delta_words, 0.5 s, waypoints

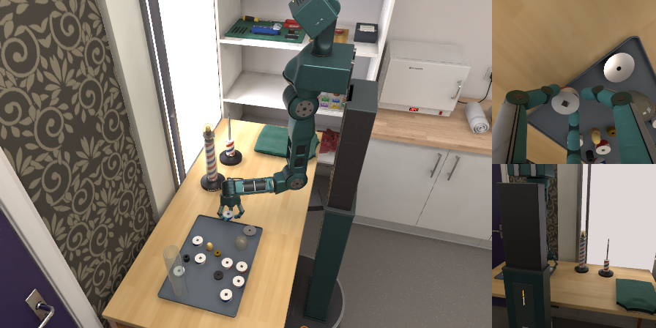R -79 1204 1088, 1 100 0, 9 0 -100, 43, tips 0 -34 152, 20 11 149, -28 16 152. Base. Camera 1271, -1 64 77, 100 1 0

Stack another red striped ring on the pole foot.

R right 10 up 70 away 110 tipaway 1 cw 12 tipright 1 open 3t500501500i506503502m502499500 B500500500
